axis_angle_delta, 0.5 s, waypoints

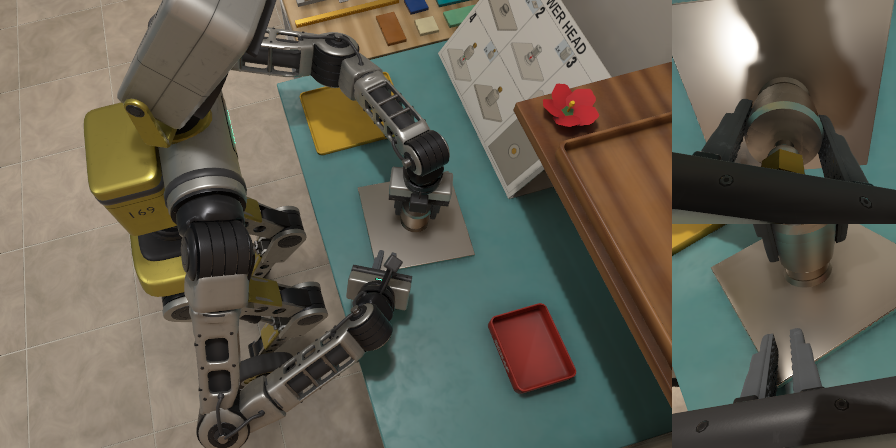R 331 -210 27, 40 73 -56, 88 -48 0, 14. L 415 -137 53, 0 0 -100, 91 -41 0, 59. Base. Camera 173 -593 1034, 7 43 -90, 96 -27 -5

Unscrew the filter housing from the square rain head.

right position: 0.0 0.0 -0.2; rotation: -0.63 0.77 0.08 0.4
left position: 0.0 0.0 0.0; rotation: 0.00 0.00 1.00 6.8; gripper: 4.9
base: 0.0 0.0 0.0
